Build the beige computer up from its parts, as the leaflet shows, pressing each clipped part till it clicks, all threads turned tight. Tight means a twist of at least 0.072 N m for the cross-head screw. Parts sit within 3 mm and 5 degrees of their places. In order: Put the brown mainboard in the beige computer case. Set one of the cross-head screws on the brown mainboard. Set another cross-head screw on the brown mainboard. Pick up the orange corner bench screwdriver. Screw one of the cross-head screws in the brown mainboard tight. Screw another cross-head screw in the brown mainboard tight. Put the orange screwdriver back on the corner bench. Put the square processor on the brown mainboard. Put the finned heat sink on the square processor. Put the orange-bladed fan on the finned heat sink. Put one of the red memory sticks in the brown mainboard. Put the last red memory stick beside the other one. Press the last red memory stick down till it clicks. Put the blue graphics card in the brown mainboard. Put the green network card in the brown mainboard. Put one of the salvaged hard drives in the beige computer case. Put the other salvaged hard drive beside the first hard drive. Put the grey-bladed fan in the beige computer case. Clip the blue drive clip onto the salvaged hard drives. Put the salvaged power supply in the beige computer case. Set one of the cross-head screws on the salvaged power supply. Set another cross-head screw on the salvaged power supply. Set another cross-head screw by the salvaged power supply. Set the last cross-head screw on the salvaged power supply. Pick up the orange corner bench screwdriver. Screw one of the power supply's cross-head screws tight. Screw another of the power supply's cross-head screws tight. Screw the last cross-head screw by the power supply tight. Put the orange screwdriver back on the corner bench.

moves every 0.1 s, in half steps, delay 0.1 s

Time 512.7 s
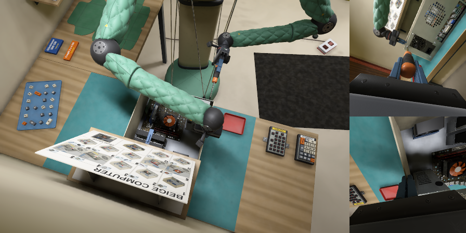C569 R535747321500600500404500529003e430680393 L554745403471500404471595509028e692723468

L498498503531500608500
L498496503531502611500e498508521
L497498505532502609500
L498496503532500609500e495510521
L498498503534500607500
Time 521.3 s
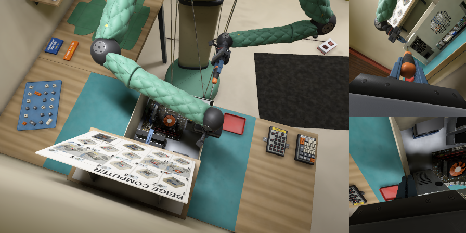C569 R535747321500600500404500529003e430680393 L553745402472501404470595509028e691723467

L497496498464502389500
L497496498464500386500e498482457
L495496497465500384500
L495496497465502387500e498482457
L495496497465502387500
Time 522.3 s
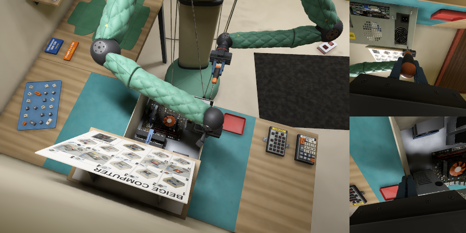C569 R535747321500600500404500529003e430680393 L553745402472500404594478472028e690716450

L495498497464502386500
L495498497465502387500e493476454
L495496497466502390500
L495496497475502420500
L495496497487502462500
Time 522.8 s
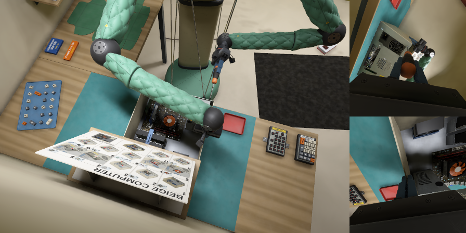C569 R535747321500600500404500529003e430680393 L553745402471500404529405491028e688712441

hold
hold
L496496499503502514500e501492491
L496496502506502526500
L498496506
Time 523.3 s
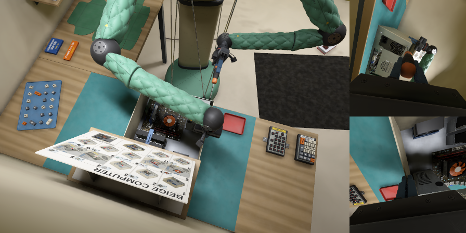C569 R535747321500600500404500529003e430680393 L553745402471500404527404492028e688711440

L500496510502502511500
L500496510511502541500
L500496507524502582500e508506520
L498496506531500603500
L498496503532500609500e505512525
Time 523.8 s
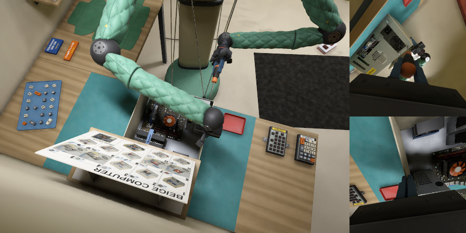C569 R535747321500600500404500529003e430680393 L553745403470500405565427480028e689713444

L499498502531500608500
L499498502531500611500e505510525
L499498504532500609500
L501496503532500606500e505510525
L501498503532500609500
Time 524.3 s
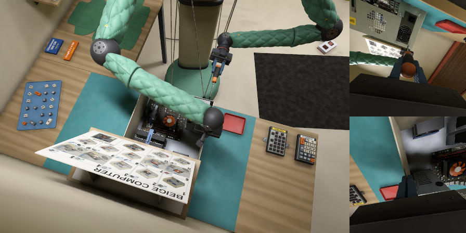C569 R535747321500600500404500529003e430680393 L553745403471500404593522472028e691716452

L499498502532500609500e501510523
L498498503534500610500
L498498503532500609500e501510523
L499498504531500608500
L499498502532500609500e501510523
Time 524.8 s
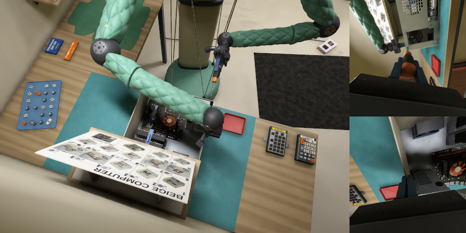C569 R535747321500600500404500529003e430680393 L554745404471500404530595491028e692720460

L499498502532500609500
L499498502533500612500e501508520
L497500505533500612500
L498498503532500609500e498508521
L498498503531502608500
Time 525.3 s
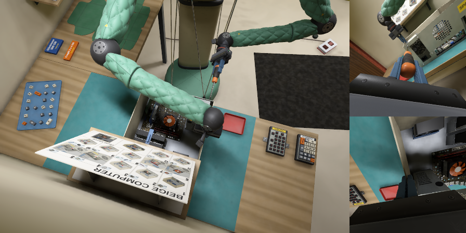C569 R535747321500600500404500529003e430680393 L553745403471500404437575519028e692723468

L498496503531502611500e500508522
L498498503532500609500
L496498502534500607500e495512521
L496498502532500606500
L498496503521500572500
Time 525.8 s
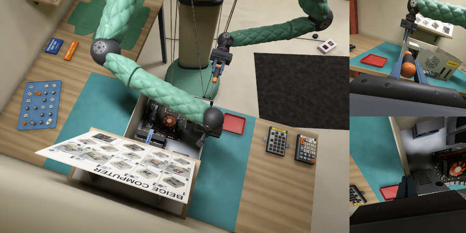C569 R535747321500600500404500529003e430680393 L553745403471500404406482529028e692726476

Le499500497
hold
hold
L497498501
L496498499499500502500
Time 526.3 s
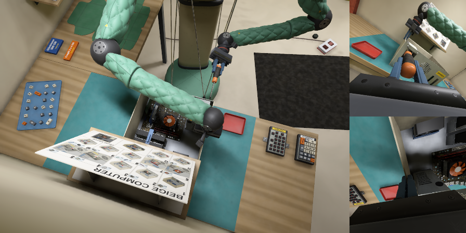C569 R535747321500600500404500529003e430680393 L553745403471500404412460527028e691727478

L496498495
L496498492497500493500
L494496494485500454500
L495496497473500412500e500490464
L497496498468500391500
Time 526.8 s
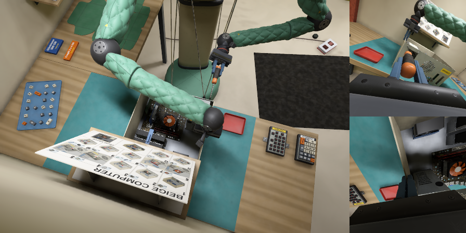C569 R535747321500600500404500529003e430680393 L553745402471500404406481528028e691727477

L497496498467502388500e501482455
L497498498465502387500
L497496498465502387500e501482455
L497496498464502386500
L497496498465502387500e500482457
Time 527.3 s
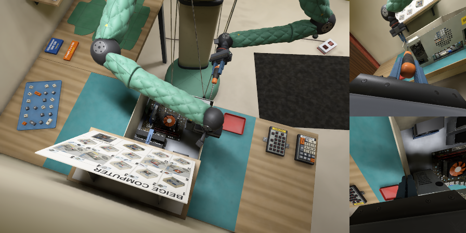C569 R535747321500600500404500529003e430680393 L553745402472500404437575519028e691724469

L495496497463502383500
L495496497465502384500e499482456
L495496497465502384500
L495496497464502386500e497480454
L495496497465502384500
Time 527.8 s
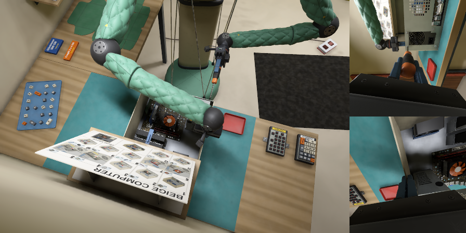C569 R535747321500600500404500529003e430680393 L553745402472500404534593490028e691721460

L495496497466502385500e496478456
L495496497464502386500
L495498497464502386500e496478456
L495496497465502384500
L495496497466502390500e494478455
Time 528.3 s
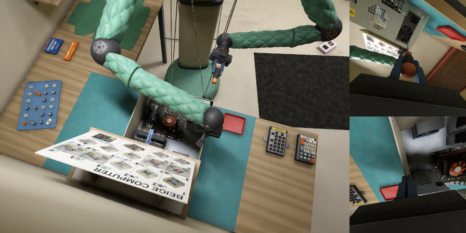C569 R535747321500600500404500529003e430680393 L553745402472500404595514472028e690717452

L495496497477502424500
L495496497489502466500
hold
hold
L495498497486502457500
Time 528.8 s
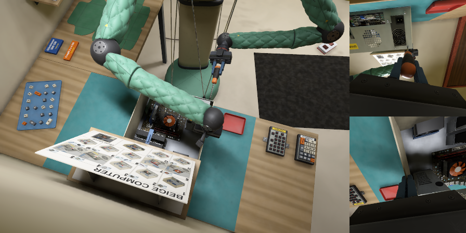C569 R535747321500600500404500529003e430680393 L553745402471500404591469473028e690714447

L494498498475502423500e495484468
L494498498481502439500
L495498497492502476500
hold
hold
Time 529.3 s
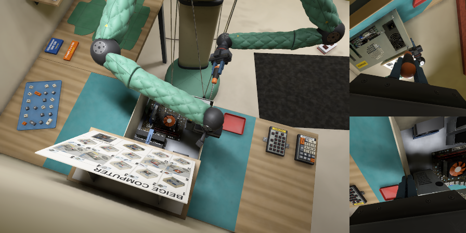C569 R535747321500600500404500529003e430680393 L553745402471499404574436478028e689713444

L495496497487502455500
L495496497476502421500e494480467
L495496497481502439500
L495496497492502473500
hold
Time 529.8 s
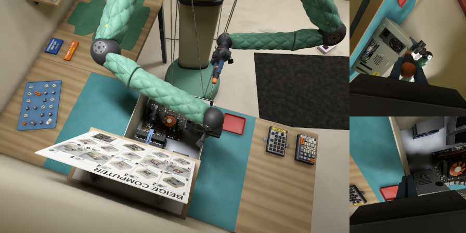C569 R535747321500600500404500529003e430680393 L553745402471500404548413486029e688712440

hold
L497498498504500515500
L497498498508500534500
L499498504508500527500
L502496511504500512500
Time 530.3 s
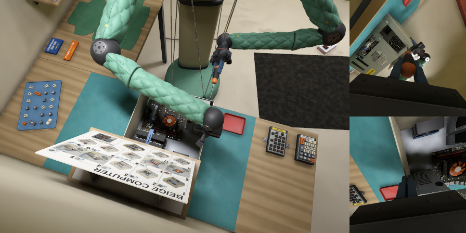C569 R535747321500600500404500529003e430680393 L553745402471499404560422482028e688712442

L504496522504500512500e505496503
L504498529508500527500e506500509
L499498523517500557500e503508517
L492498516525500585500e500516522
L488498511529500597500e499518523
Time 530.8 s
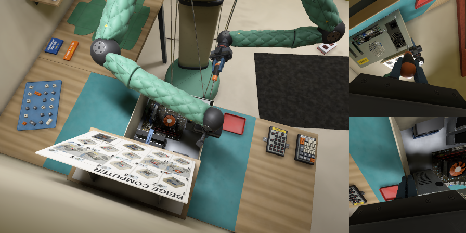C569 R535747321500600500404500529003e430680393 L553745407471500404581447475028e690713446

L487498508530500602500e498518525
L487498508528500601500e497518522
L489498509530500602500e497518522
L489498509529500600500e497516522
L489498509531502601500e497514522
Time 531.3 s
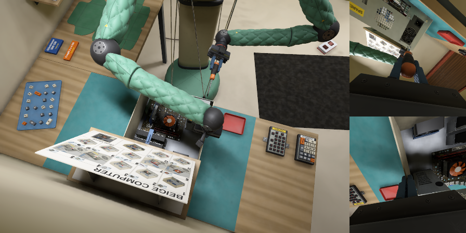C569 R535747321500600500404500529003e430680393 L551745408471500404588539473028e689719453

L487498508530502602500e496516524
L489496509531500601500e494518523
L489496509529500600500e493516522
L489498509529500600500e493516522
L487498508531500601500e493516522
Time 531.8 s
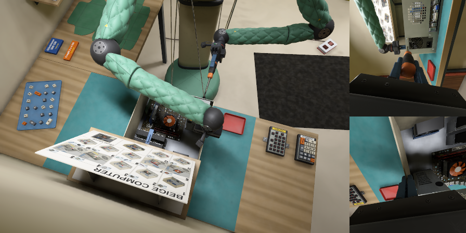C569 R535747321500600500404500529003e430680393 L548745410471499404519598494028e688724460

L487498508531500601500e493516522
L487498508530500602500e493516522
L489498509529500600500e494516523
L489498509530502602500e493516524
L489498509531502601500e493514522
